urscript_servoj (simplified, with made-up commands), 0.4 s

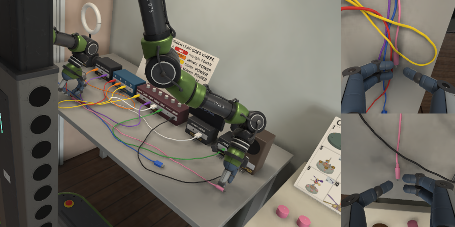R joints 46 12 60 -33 -95 -54, 310 -543 34, 0 1 -100, 98 20 0, 18, tips 0 -18 130, 12 17 131, -12 17 131. L joints 5 -22 92 -3 -111 -5, 218 235 24, 0 0 -100, -100 0 0, 18, tips 0 18 130, 12 -17 130, -12 -17 130. Torso joints 816. Base. Camera -494 -842 742, 70 51 -50, 66 -73 18
right: servoj([0.8004, 0.2072, 1.0521, -0.5730, -1.6651, -0.9428])
right: rq_move(219)
right: set_thumb([0.000, -0.018, 0.130])
right: set_index([0.012, 0.017, 0.131])
right: set_middle([-0.012, 0.017, 0.131])
left: servoj([0.0804, -0.3761, 1.6129, -0.0534, -1.9304, -0.0872])
left: rq_move(219)
left: set_thumb([0.000, 0.018, 0.130])
left: set_index([0.012, -0.017, 0.130])
left: set_middle([-0.012, -0.017, 0.130])
set_torso([0.816])
set_base([0.000, 0.000, 0.0000])

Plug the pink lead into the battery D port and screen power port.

right: servoj([0.8059, 0.2303, 0.9933, -0.5776, -1.6287, -0.9242])
left: rq_move(218)
left: set_thumb([0.000, 0.018, 0.129])
left: set_index([0.012, -0.016, 0.131])
set_base([0.000, 0.000, -0.0003])
